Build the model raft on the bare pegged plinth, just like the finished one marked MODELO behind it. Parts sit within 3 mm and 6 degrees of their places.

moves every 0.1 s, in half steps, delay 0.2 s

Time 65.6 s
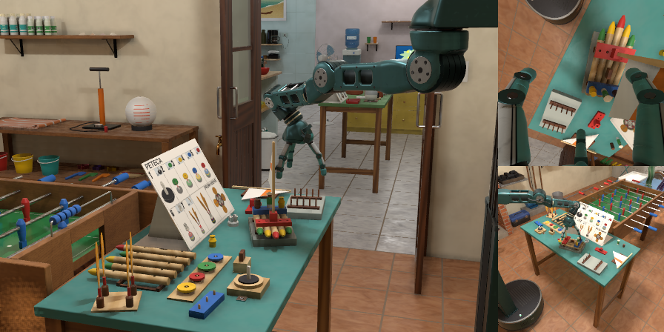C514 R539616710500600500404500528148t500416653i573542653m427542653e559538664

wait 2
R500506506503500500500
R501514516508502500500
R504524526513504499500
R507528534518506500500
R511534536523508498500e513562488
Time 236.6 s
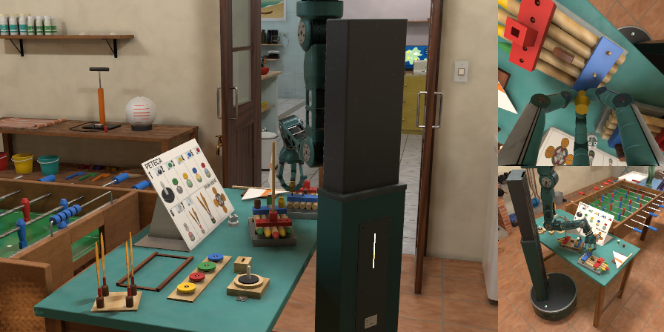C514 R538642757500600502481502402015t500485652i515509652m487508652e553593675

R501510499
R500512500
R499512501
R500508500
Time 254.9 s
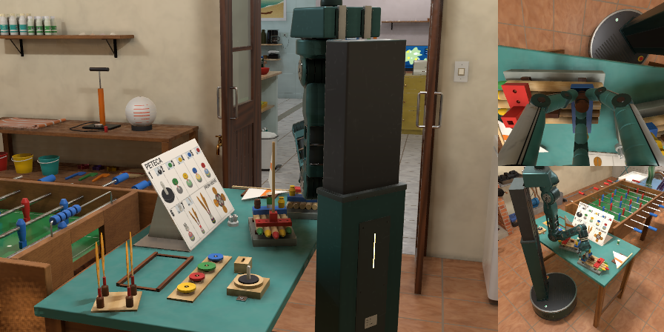C514 R558647753501600500436501423015t500485652i515508652m486508652e551620682

Rt500499500i501500500m499500500
Ri501501500
Rt500498500i502501500m499501500
Rt500497500i502501500m498501500
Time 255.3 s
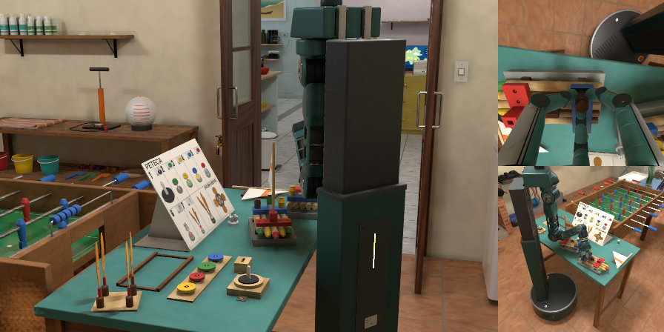C514 R558647753502600500436501423017t500484652i516509652m485509652e551620682

Rt500493500i505503500m494503500
Rt500492500i506503500m492504500
Rt500493500m492505500
Rm493504500
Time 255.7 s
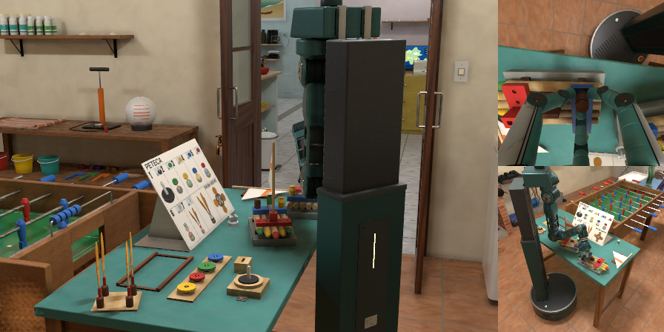C514 R558647753501600500436501423025t500480652i519511652m483510652e551620681

Rt500499500m495503501
Rt500501500
hold
Rm497502502
Ri499499500
Rm498501502
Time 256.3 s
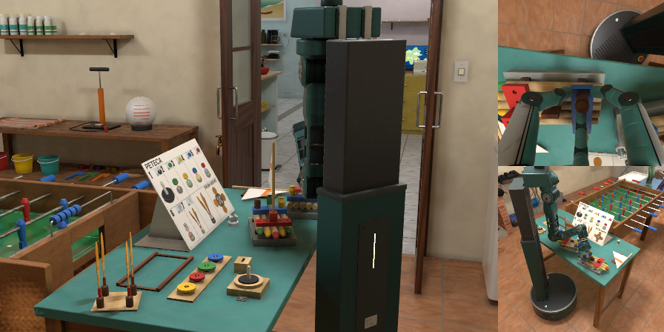C514 R558647753501600500436501423034t500476652i522513652m478513652e551620681

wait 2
R500498500500500500500
R500480500
R497460503
R481442517500492500500m501499499
R463436536500484500500m502499499
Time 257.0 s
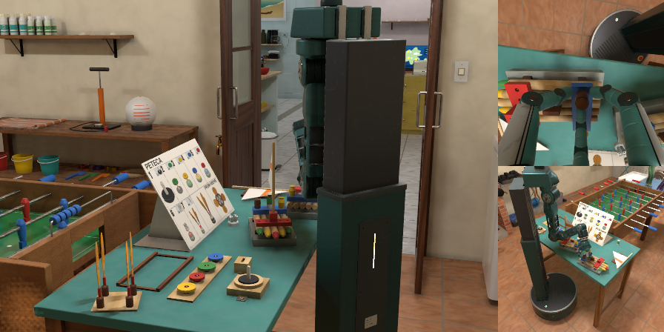C514 R558644753501600500436501423035t500476652i522512652m476514653e551620682

R443442557500476500500m503499499
R428456570499470501500
R418464576499466501500
R415466576499464501500
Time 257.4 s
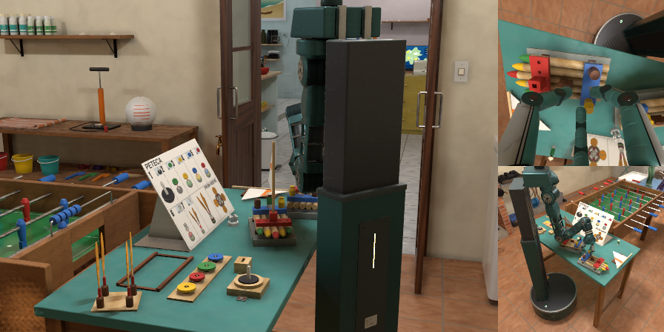C514 R549632761501600501446501416033t500476652i522512652m478513653e549619696

R411470572501464501500
R410476568501464501500
R405484564501464501500
R402490561501462501500
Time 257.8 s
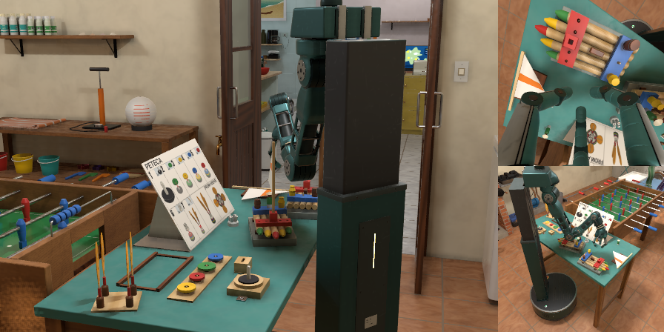C514 R531625777501600500470500405033t500476652i522512652m479512652e541614713

R397500556501462501500
R396508548500462503500
R393516543500464503500
R393522537503464503500
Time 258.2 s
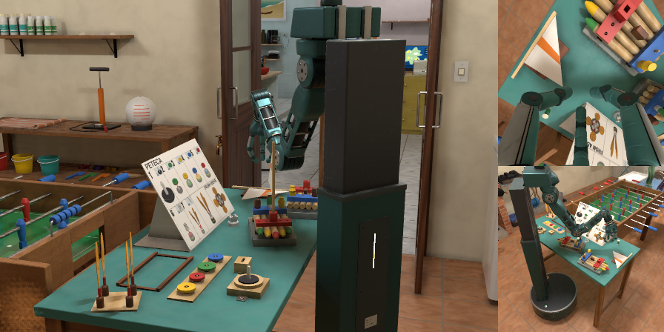C514 R510624788501600500496500400033t500476652i522512652m479512652e532607723

R391528531503464503500
R391534525501464501500
R391538523501466501500
R394542517500468503500
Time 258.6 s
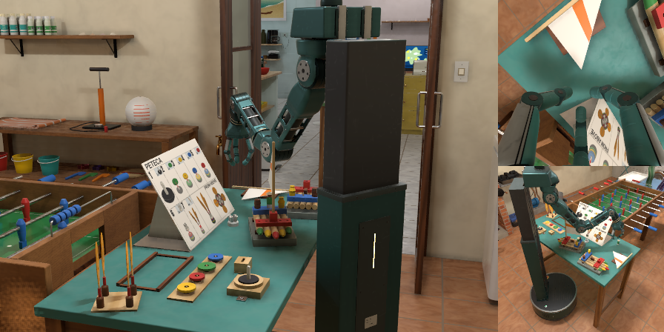C514 R487629795501600499523499403033t500476652i521512652m479512652e523601728

R403546515501470504500
R420550513503474503500
R450550507501484501500
R477546502
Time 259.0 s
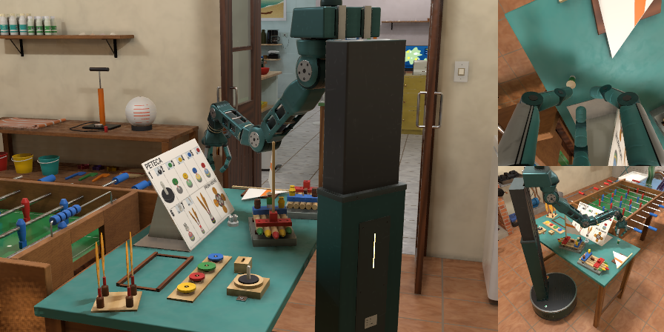C514 R465637798501600499544499410033t500476652i521512652m479512652e513593732

R496530501
hold
R503502500501500501500
hold
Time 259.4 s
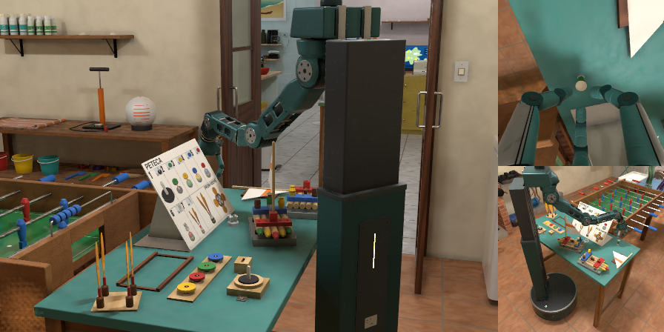C514 R460645799501600499549499413033t500476652i521512652m479512652e510590733

hold
hold
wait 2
R501516501
R501534501
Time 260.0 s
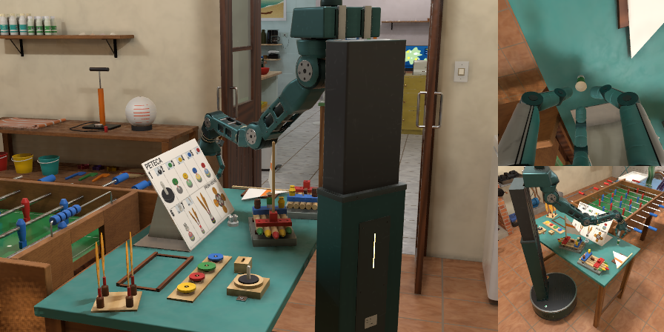C514 R461645799500600500549500413033t500476652i521512652m479512652e511591732

R503542503
R500540503
R500538503
R500536500
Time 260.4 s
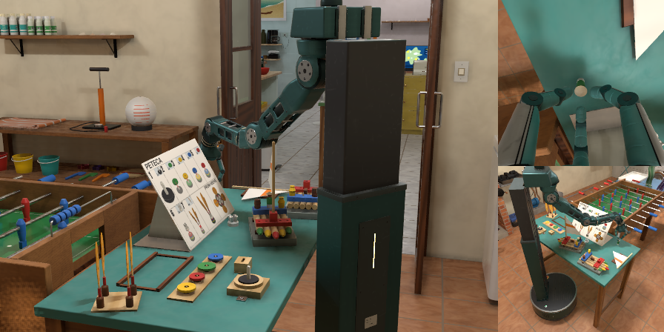C514 R461650799500600499549499413033t500476652i521512652m479512652e511591733

R501532499501500501500
R500526500
R501516499
R500506500
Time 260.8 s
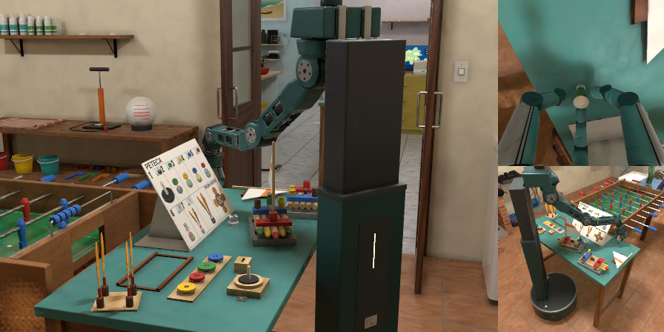C514 R461658800500600500549500413033t500476652i521512652m479512652e510590733

hold
hold
hold
hold
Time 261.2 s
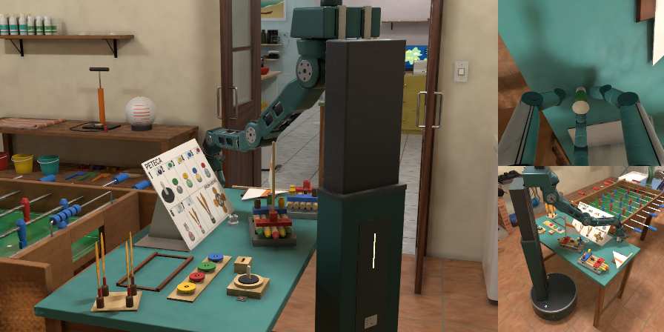C514 R461660799500600500549500413033t500476652i521512652m479512652e510590733

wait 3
Rt500505500i496498500m504497500
hold
Rm504497500
Rt500505500i496498500m505497500
Ri496498500
Rt500505500i496498500m505497500
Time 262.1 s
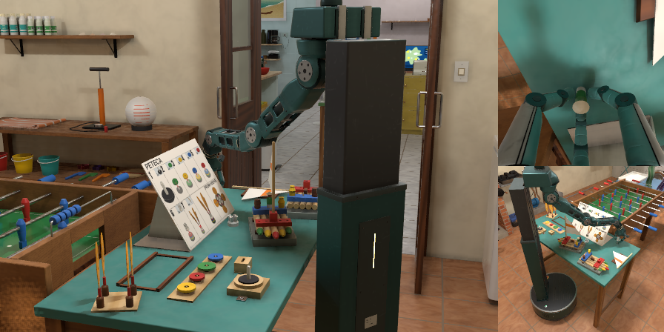C514 R461660799500600500549500413024t500480652i518511652m482510653e510590733

Rt500505500i496498500m505497500
Rt500503500i498499500m502499500
Rt500503498i496498498m505497497
Rt500506496i492495495m509495494
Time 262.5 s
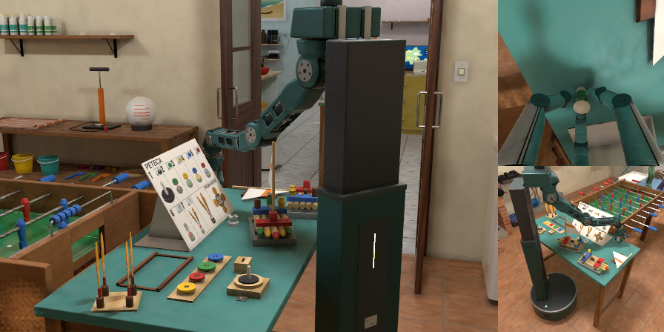C514 R461660799500600500549500413016t500485653i515509653m486508653e510590733

Rt500508495i489494493m512493492
Ri490494494m511494494
hold
hold
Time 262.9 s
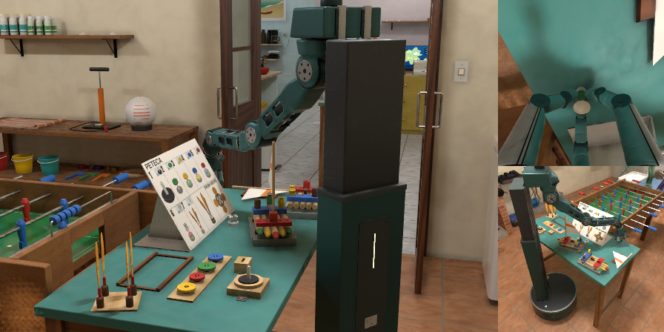C514 R461660799500600500549500413014t500485652i514508652m487507652e510590733

R500480500
R500460500
R500446500t500505498i494496497m507496496
R500448500
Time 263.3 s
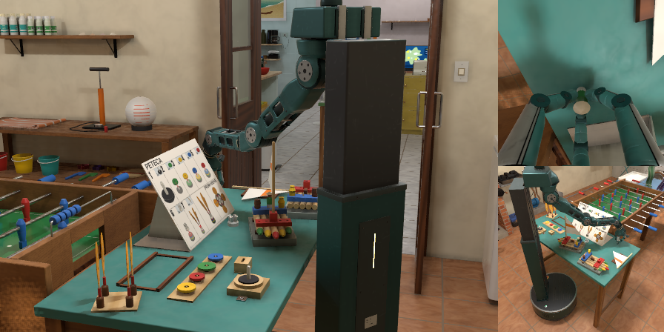C514 R461660799500600500549500413013t500486652i514508651m487507652e510590733

R500464500
R500486500
hold
hold
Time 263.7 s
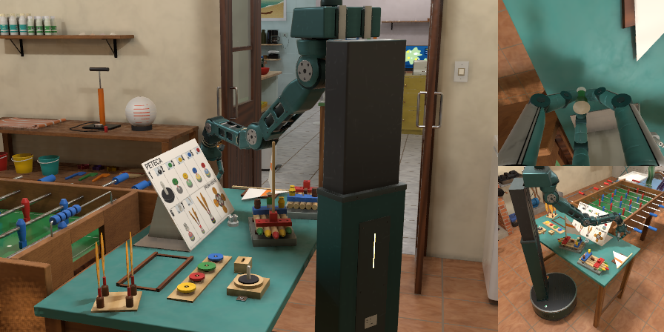C514 R461649800499600500549501413014t500485652i514508652m487507652e511591732

hold
R520498504500502500500
R542494508500506500500
R569492511500512500500
